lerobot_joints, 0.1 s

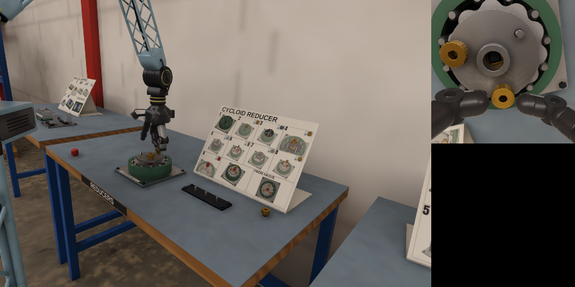R joints 55 38 10 119 -16 24 -58, 443 -412 96, -1 0 -100, 91 42 -1, 27, tips 0 -26 157, 30 125 157, 0 24 160, -30 122 159. Torso joints 571. Camera -582 -553 432, 95 -8 -29, -7 -100 5
{"j1.pos": 55.2, "j2.pos": 38.4, "j3.pos": 9.9, "j4.pos": 118.6, "j5.pos": -15.7, "j6.pos": 24.5, "j7.pos": -57.6, "grip.pos": 17, "thumb_x.pos": 0.0, "thumb_y.pos": -26.3, "thumb_z.pos": 157.5, "index_x.pos": 30.3, "index_y.pos": 124.6, "index_z.pos": 156.8, "middle_x.pos": 0.0, "middle_y.pos": 23.5, "middle_z.pos": 159.9, "ring_x.pos": -30.3, "ring_y.pos": 122.4, "ring_z.pos": 159.1, "t1.pos": 571.2}

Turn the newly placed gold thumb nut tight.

{"j1.pos": 61.6, "j2.pos": 39.4, "j3.pos": 17.3, "j4.pos": 118.4, "j5.pos": -24.9, "j6.pos": 26.2, "j7.pos": -77.9, "grip.pos": 17, "thumb_x.pos": 0.0, "thumb_y.pos": -26.2, "thumb_z.pos": 157.5, "index_x.pos": 30.3, "index_y.pos": 124.7, "index_z.pos": 156.7, "middle_x.pos": 0.0, "middle_y.pos": 23.6, "middle_z.pos": 159.8, "ring_x.pos": -30.3, "ring_y.pos": 124.8, "ring_z.pos": 156.8, "t1.pos": 571.2}
